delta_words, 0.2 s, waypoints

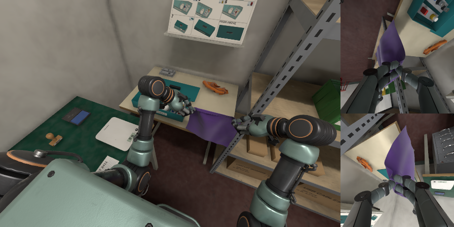R 276 452 327, -29 72 63, -72 26 -64, 0, tips 0 -13 144, 12 1 146, -12 2 146. L 91 451 405, 65 73 23, -5 -27 96, 0, tips 0 6 145, 12 -5 147, -12 -5 147. Base. Head 22 50. Camera 1490, 0 77 64, 100 0 0

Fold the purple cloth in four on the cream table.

R away 1 tipaway 0t500513494i500490495m500489494 L right 0 tipaway 0 open 1t500483492i500513494m500515493 B500500500 E499499
